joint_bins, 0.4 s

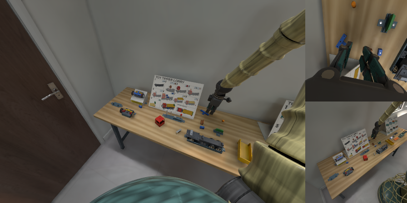R joints 157 30 -28 118 145 22 130, 545 -604 122, 11 -8 -99, -67 73 -14, 32. Torso joints 616. Base. Head -16 40. Camera 130 -26 675, 74 -21 -64, -27 -96 0

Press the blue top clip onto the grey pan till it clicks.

102 157 154 75 137 178 169 74 128 128 128 128 128 128
